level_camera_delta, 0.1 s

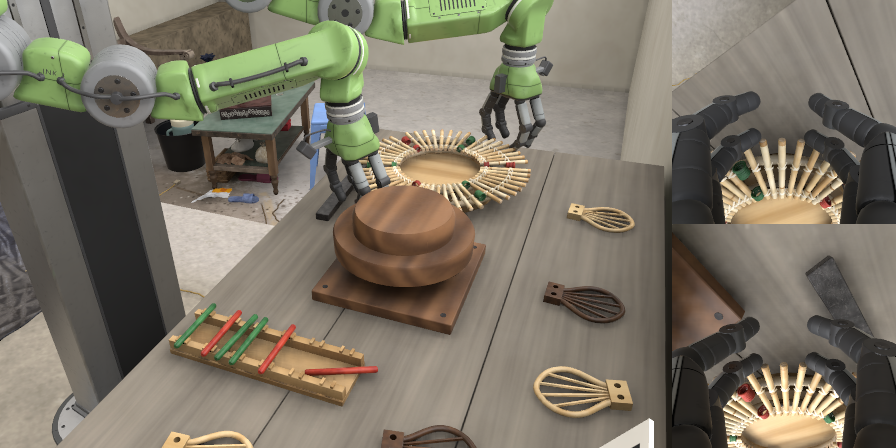R 17 496 895, 11 99 7, -53 0 85, 39, tips 18 -28 147, 18 28 147, -18 27 147, -18 -28 147. L 316 488 1089, 1 100 0, 54 0 -84, 40, tips 18 28 146, 18 -28 146, -18 -29 146, -18 27 146. Base. Camera 537, -2 52 85, 100 4 0

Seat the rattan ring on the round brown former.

R505484502500499499501t500500501i500500500m500501500r500500500 L496491495499499501501t500500501i500500499m500501499r500501499 B500500500
